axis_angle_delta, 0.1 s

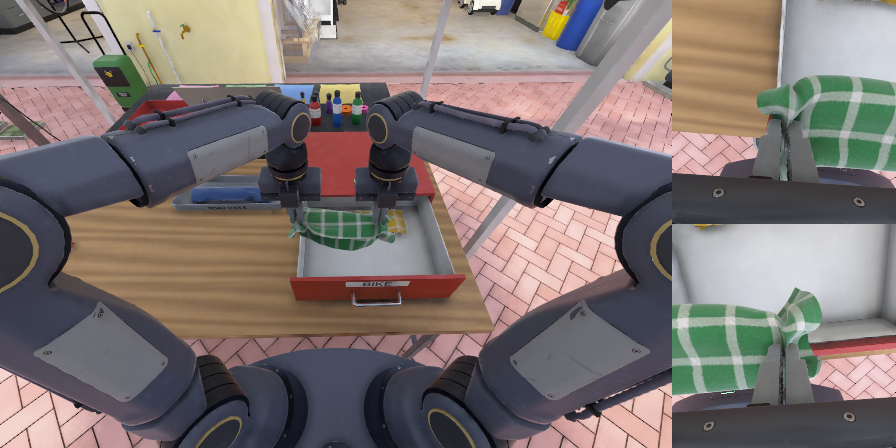R 398 -94 276, 0 -2 -100, 1 -100 2, 2. L 398 86 277, 0 2 -100, 1 -100 -2, 5. Base. Head 0 52. Camera 48 0 693, 62 0 -78, 0 -100 0

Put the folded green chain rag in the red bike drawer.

right position: 0.0 -0.1 0.0; gripper: 0.5
left position: 0.0 -0.1 0.0; gripper: 0.0
base: 0.0 -4.4 -0.1
